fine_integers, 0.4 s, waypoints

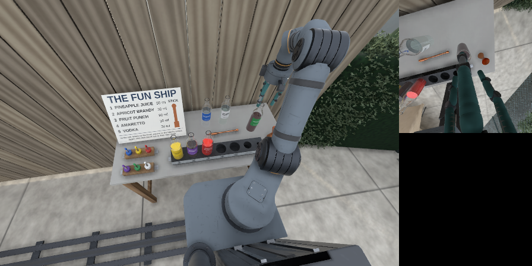R 526 -261 259, 0 0 -100, 48 -88 0, 70. Camera 9 158 839, 54 -8 -84, -15 -99 0
52620,-26058,25888,30414,7807,31,6957

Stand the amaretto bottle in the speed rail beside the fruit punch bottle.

52625,-25966,22814,30403,7805,49,2961
